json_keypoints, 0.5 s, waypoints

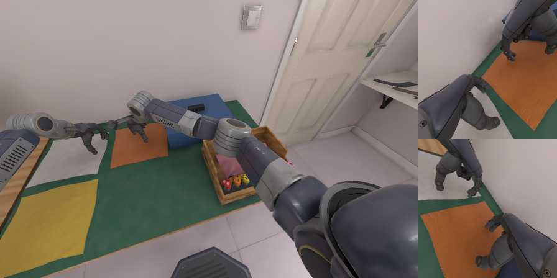R 665 125 68, -1 -1 -100, 87 50 -1, 68, tips 15 5 124, 24 88 125, 6 88 125, -10 40 66, -21 39 60. L 664 290 69, -1 -1 -100, -95 32 0, 67, tips 15 -6 125, 24 -88 126, 6 -88 126, -10 -40 66, -21 -39 59. Base. Camera 118 -17 553, 65 -22 -73, -31 -95 1
{"right": {"points": [665.3, 125.7, 188.5, 626.7, 102.8, 68.9, 702.6, 146.7, 68.1], "thumb": [15.0, 5.5, 124.2], "index": [23.9, 88.2, 125.5], "middle": [6.3, 88.2, 125.3], "ring": [-9.7, 40.0, 66.2], "little": [-21.4, 39.1, 59.8]}, "left": {"points": [664.7, 291.1, 188.7, 622.6, 303.7, 68.8, 705.4, 275.7, 68.6], "thumb": [15.4, -5.5, 124.6], "index": [24.0, -87.8, 125.9], "middle": [6.4, -88.1, 125.5], "ring": [-9.6, -40.4, 65.9], "little": [-21.3, -38.9, 59.4]}, "base": [0.0, 0.0, 0.000]}

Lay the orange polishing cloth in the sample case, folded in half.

{"right": {"points": [662.7, 122.4, 190.4, 624.2, 99.9, 70.6, 700.8, 144.1, 70.3], "thumb": [15.1, 4.9, 124.6], "index": [23.8, 88.4, 125.5], "middle": [6.2, 88.4, 125.5], "ring": [-9.7, 40.1, 65.6], "little": [-21.5, 39.3, 59.9]}, "left": {"points": [661.9, 288.3, 191.6, 620.5, 301.6, 71.6, 703.0, 273.7, 71.6], "thumb": [15.4, -5.6, 124.7], "index": [24.1, -87.9, 125.8], "middle": [6.4, -88.0, 125.5], "ring": [-9.7, -40.4, 66.0], "little": [-20.8, -39.0, 59.2]}, "base": [-1.7, -1.4, 0.000]}
